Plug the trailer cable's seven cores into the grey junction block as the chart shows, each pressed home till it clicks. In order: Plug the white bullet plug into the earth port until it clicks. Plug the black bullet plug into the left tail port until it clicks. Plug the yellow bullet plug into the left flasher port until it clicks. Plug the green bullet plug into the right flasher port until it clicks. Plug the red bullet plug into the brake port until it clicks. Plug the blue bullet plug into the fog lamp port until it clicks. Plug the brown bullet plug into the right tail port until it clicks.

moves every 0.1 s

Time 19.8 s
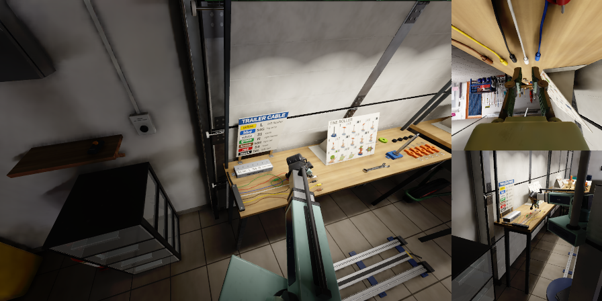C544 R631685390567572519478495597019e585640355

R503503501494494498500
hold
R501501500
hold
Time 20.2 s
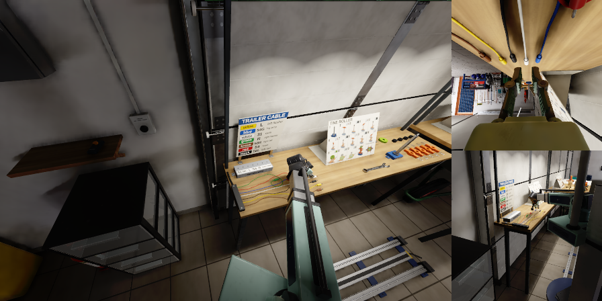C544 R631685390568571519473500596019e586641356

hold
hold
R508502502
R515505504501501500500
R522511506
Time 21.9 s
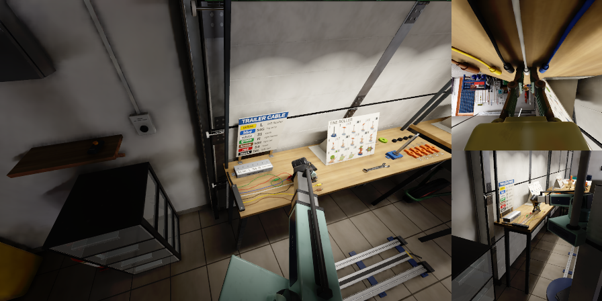C544 R642694392568571518474500597011e595649359

hold
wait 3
R499495500502500501500
R497489500504500502500
R491481499509500505500
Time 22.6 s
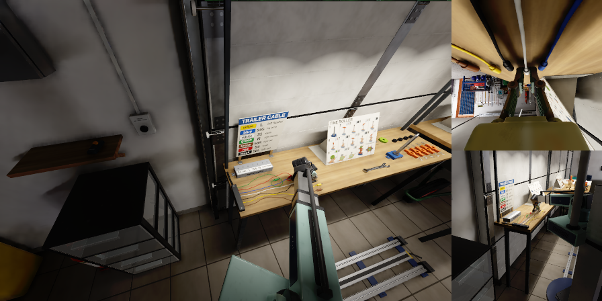C544 R641692392567572520474497597011e595647358

R483475499513500507500
R472471499517500511500
R463469500519500513500
R455471500519500516500
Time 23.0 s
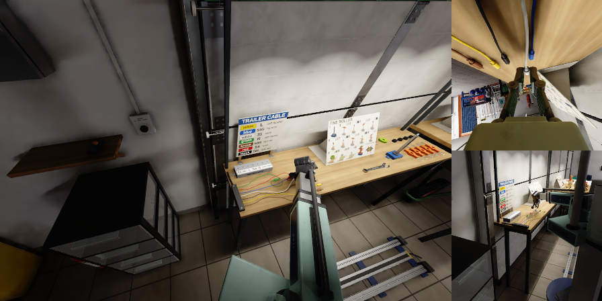C544 R632683392558574533476476594011e591639351

R450473501518500517500
R446477502517500519500
R444479503516501520500
R444482502515501521500
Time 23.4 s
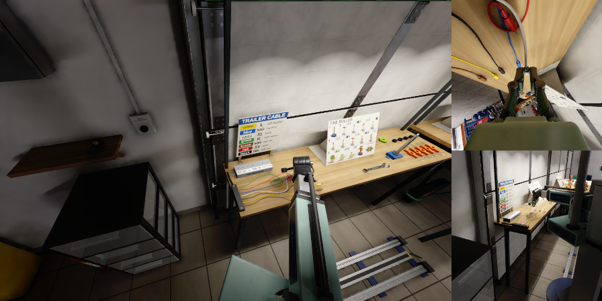C544 R615675393543577547484455588011e584631343

R443483503513501522500
R443485503511501523500
R443487503510502524500
R444489503509502524500
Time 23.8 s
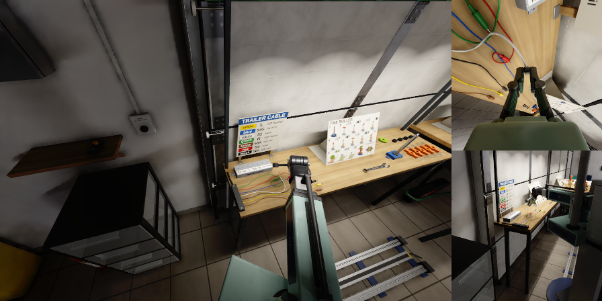C544 R596670393524579557499442581011e577625337

R444490503507502525500
R444491504505502525500
R444492505504502525500
R444494505502501526500
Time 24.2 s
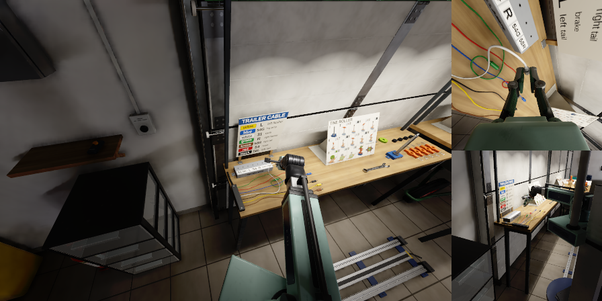C544 R578667395505579561518439577011e571623335

R444495505501501526500
R445496505499501526500
R445498506497501526500
R445500506495501525500
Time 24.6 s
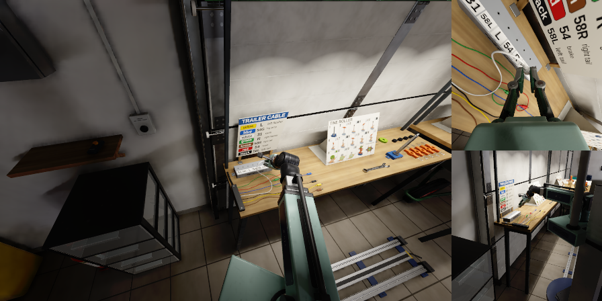C544 R560666396483578561535447577011e567622337

R445502507494501525500
R446504507492501525500
R447507508491501524500
R449510508489500524500
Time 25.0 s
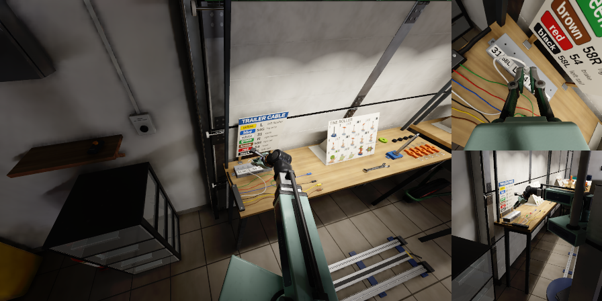C544 R543667399463575555549465580011e562624342

R452512509488500522500
R458514508486500521500
R464516508486499519500
R473518507487499516500
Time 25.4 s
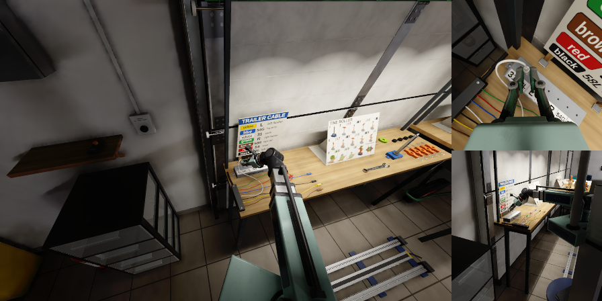C544 R529672401446572544554489584011e558629350

R480517505490499512500
R488514503493500507500
R493510502
R496506501
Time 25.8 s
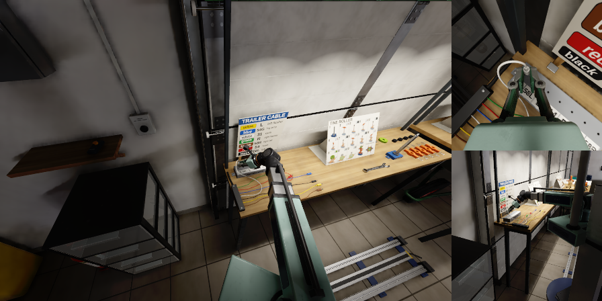C544 R525676402440570539554500584011e558634355

R498504500
R499502500
hold
hold
R499503500
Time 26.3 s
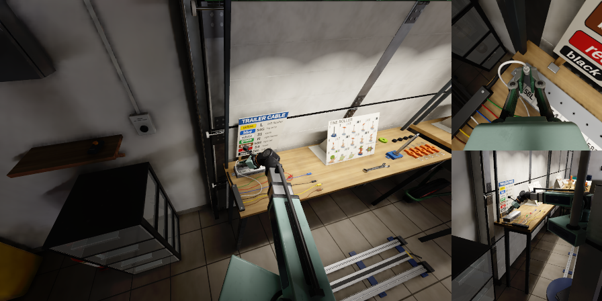C544 R525677402440570538554500584011e557634356

R499506499
R499508499
R500507499
R500506499
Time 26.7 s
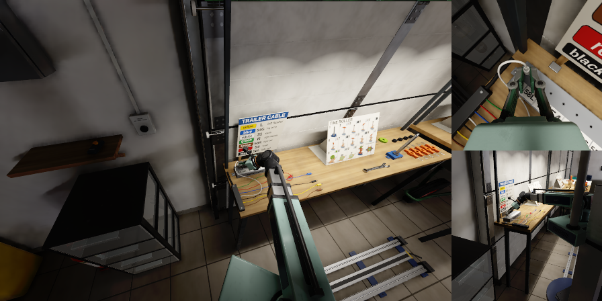C544 R525679402440570539554500584011e557636355

R500505500
hold
hold
hold
hold
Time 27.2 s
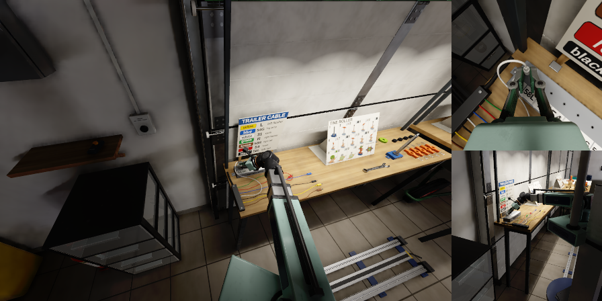C544 R525680402440570539554500584011e557637356

R500502500
R500504500
R500506500
R499507500
R499509500
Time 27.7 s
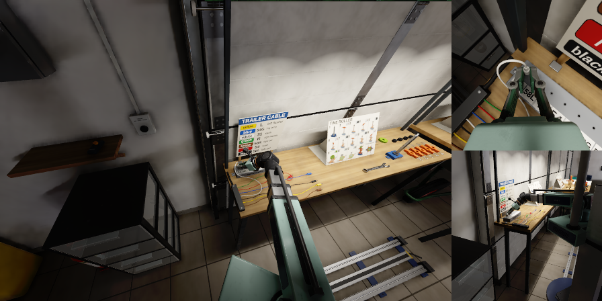C544 R525681402440570539554500584011e557638356

R499508500
R499509500
R499510500
R499511500
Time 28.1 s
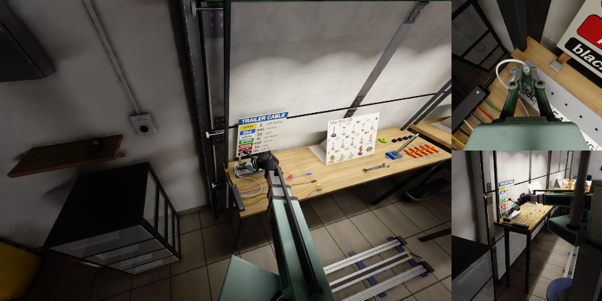C544 R525683402440569540555500584011e557640355

hold
hold
hold
R499504500
R499501500
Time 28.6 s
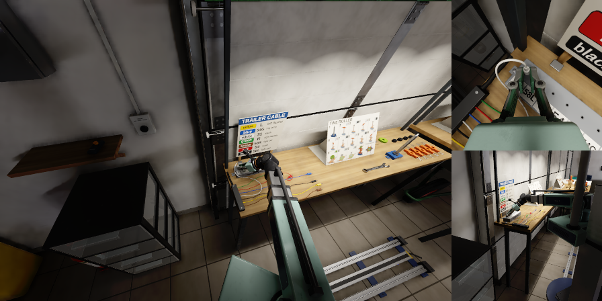C544 R525683402440569539555500584011e558640355

R499500500
R499499500
R499498500
hold
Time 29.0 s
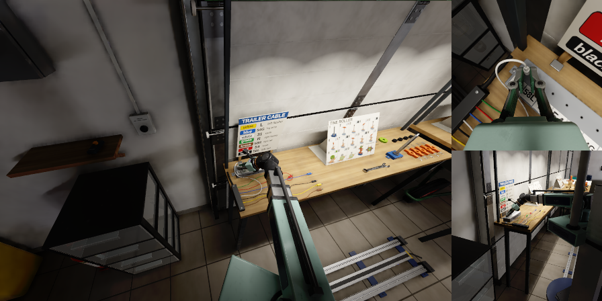C544 R525683402441571539554500584011e557639355

hold
R500500500
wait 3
R500500500500500500510
R500500500500500500508
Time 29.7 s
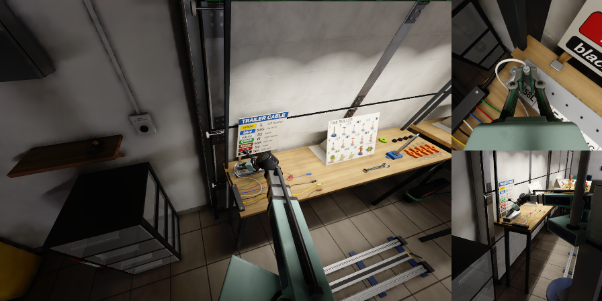C544 R525683402440571538554500584014e557639356

hold
hold
hold
R502497498
R505492497
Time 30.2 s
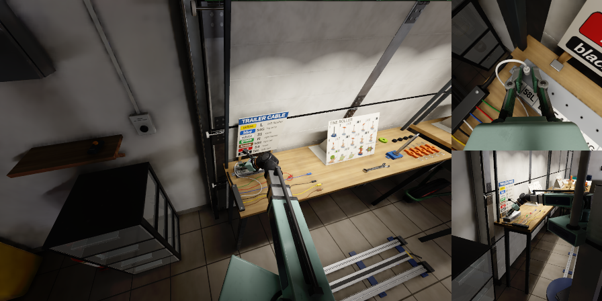C544 R525683402440571538554500584019e557639356

R512487494503500498500
R518484492506500494500
R527484489510500489500
R534484488513500484500
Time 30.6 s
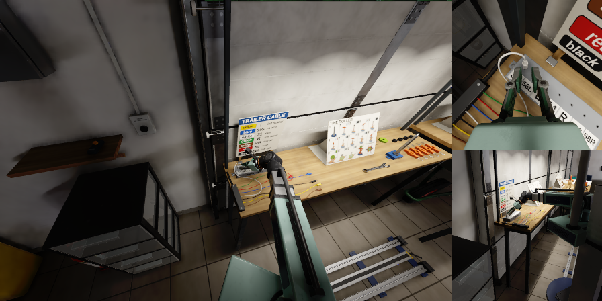C544 R530678400444571542554493584019e560635351

R541485487514500481500
R546487487513499478500
R550490488512499477500
R551492490511499476500
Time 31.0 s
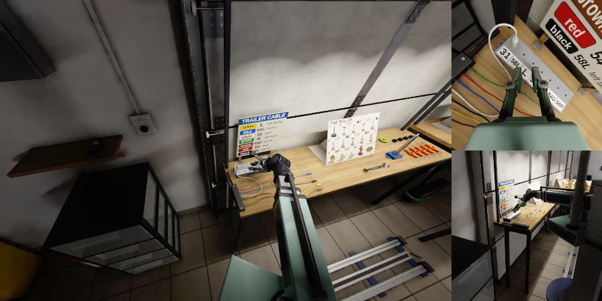C544 R544674396460575553549469581019e564629341

R551495490509499475500
R551496491508499474500
R551498491506498474500
R552499492504498474500
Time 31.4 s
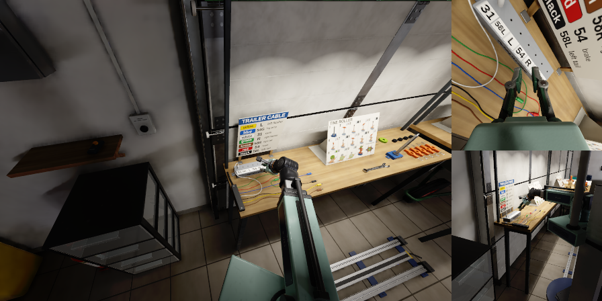C544 R561672392481578560536449578019e567627334

R552500492502498474500
R552501492500498473500
R552503492498498473500
R551504492497497473500
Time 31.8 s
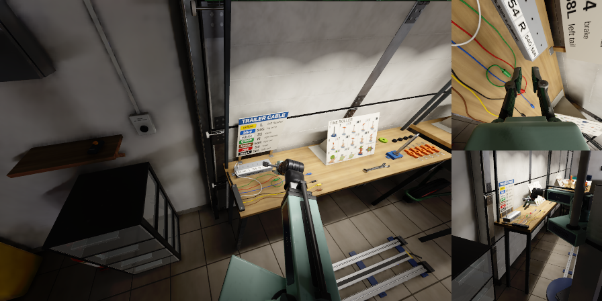C544 R578672390502580560517440578019e571626331

R551505491495497474500
R551506491493497474500
R551507490492498475500
R551508490490498475500
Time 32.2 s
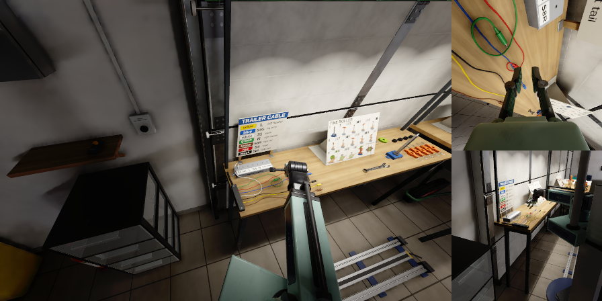C544 R594674387523580556497443582019e575628331

R551510489489498476500
R551511489487498476500
R548513489485498478500
R546513490483499479500
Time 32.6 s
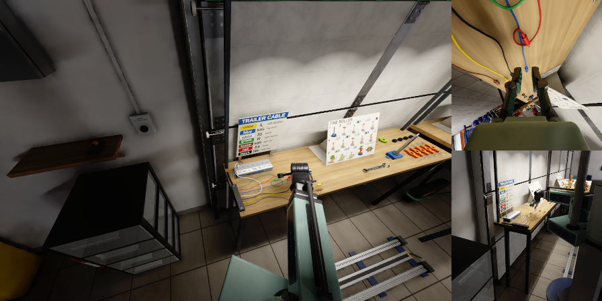C544 R610678383542578546482457589019e579631333

R541514492482499480500
R536515494481499481500
R529514496481500483500
R524513498481500486500
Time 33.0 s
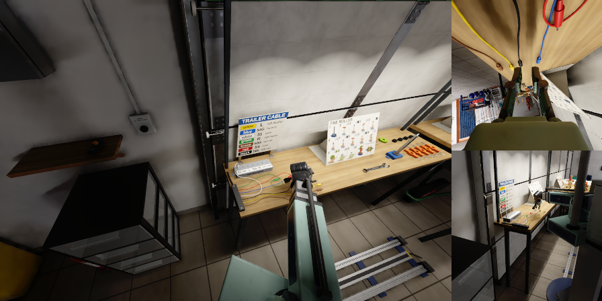C544 R623682381558575532474481594019e582636339

R516510500484500489500
R510507501487500492500
R506504501
hold
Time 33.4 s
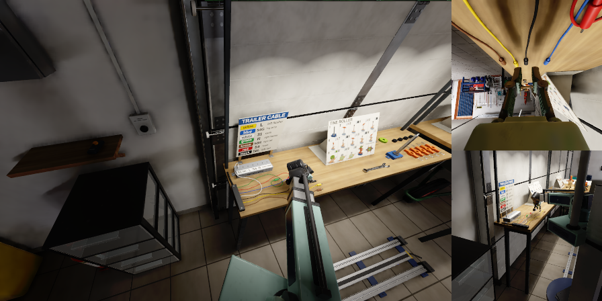C544 R627685381566573520472499596019e583640346

R502502500498501499500
hold
hold
hold
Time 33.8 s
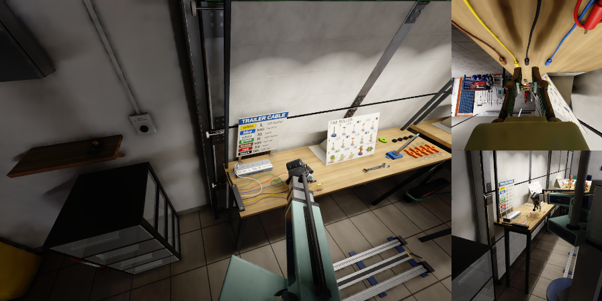C544 R628685381567572518473501596019e583640347

R508503503
R515506505500501500500
R522512507500502500500
R524516507501502500500
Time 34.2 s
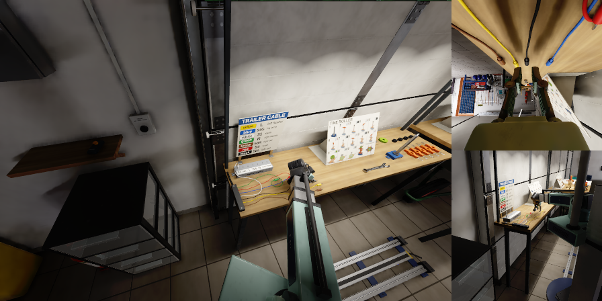C544 R631687382567572518474501597019e586642349

R521519506
R516518504
R509514503
R505510501
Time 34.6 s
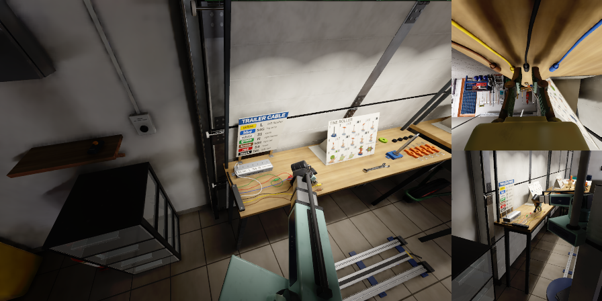C544 R637693384567572517475500597019e591647351

hold
R501503500
hold
R500501500500500500481
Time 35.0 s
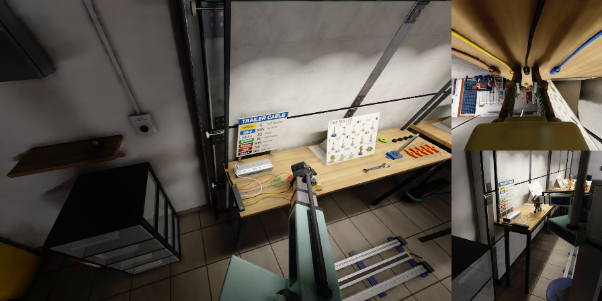C544 R638694384567572518475500597019e591648351

hold
hold
hold
hold
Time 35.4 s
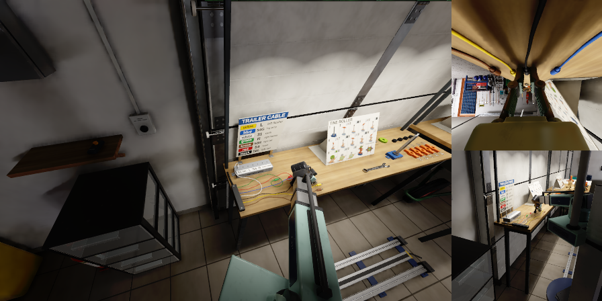C544 R638694384567572517475500597011e591648351

hold
R499496501502500501500
R497490501504500502500
R492482500509500505500
R486475500513500508500
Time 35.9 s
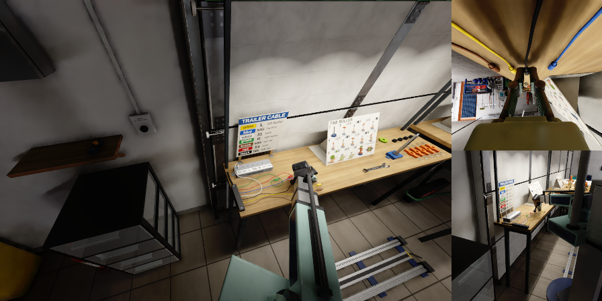C544 R636691384565573522475493597011e591645350

R477472501517501511500
R468470503519501513500
R460471504519501515500
R455473506519501516500
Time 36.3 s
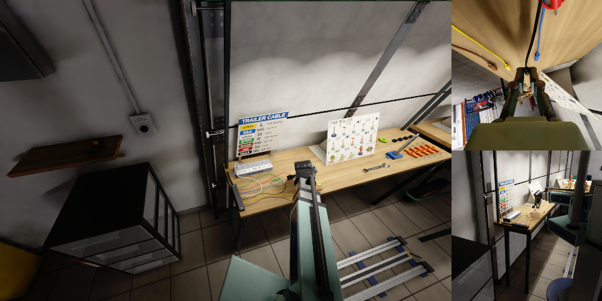C544 R626681385554576536479471593011e587636342

R452477506517501518500
R450479508516501519500
R449482508515501521500
R449483508514501522500
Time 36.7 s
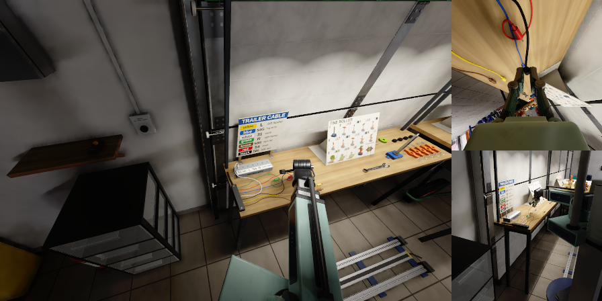C544 R610674387538578549489451586011e581629336

R448485508512501523500
R448487508511502523500
R449488509509502524500
R449490509508502525500
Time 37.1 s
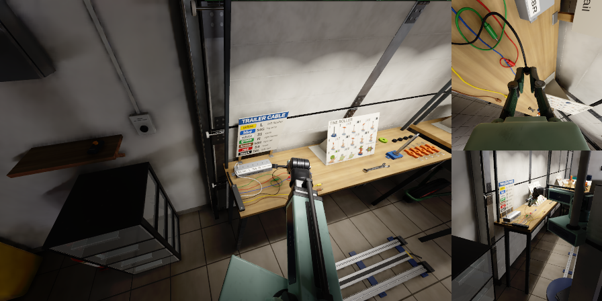C544 R593670390520579558505440580011e576625333

R449491509506502525500
R449492509504502525500
R449494510503502525500
R450496511501502526500
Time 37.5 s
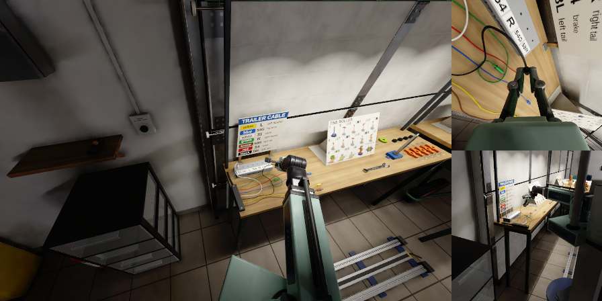C544 R577667393499579562524440576011e572623333

R451497511500502526500
R451498511498501526500
R451500511496501526500
R451502512495501525500
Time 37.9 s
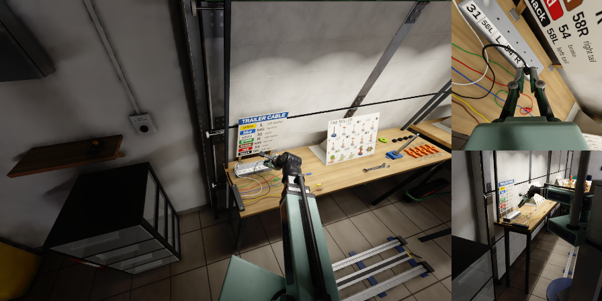C544 R561667397478577560542451577011e569623337

R452505512493501525500
R452507513492500524500
R455510512490500524500
R458512512488500523500
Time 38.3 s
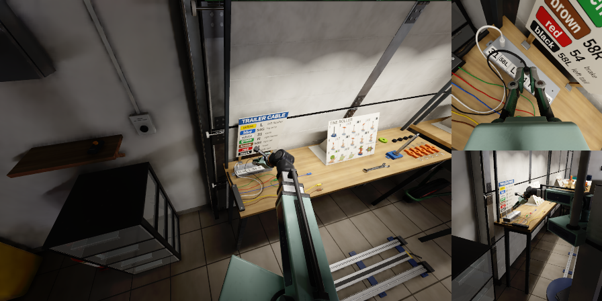C544 R545669401458573554553471580011e566626344

R463515512487499521500
R469517511486499519500
R477518509488499516500
R483517507490499512500
